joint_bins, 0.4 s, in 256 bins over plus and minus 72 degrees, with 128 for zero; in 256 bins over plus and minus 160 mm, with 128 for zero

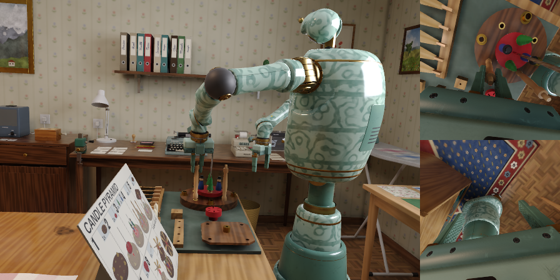R joints 75 36 -114 101 -132 71 -126, 370 -173 85, 0 1 -100, 0 -100 -1, 110. L joints 72 74 -100 115 89 -67 24, 358 346 163, 13 -11 -99, -64 -76 0, 19. Torso joints 453. Base. Camera -485 1351 483, 61 -78 -15, -78 -62 5

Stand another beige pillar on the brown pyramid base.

128 128 128 128 128 128 128 255 126 127 128 126 126 130 128 0 128 128 128 128
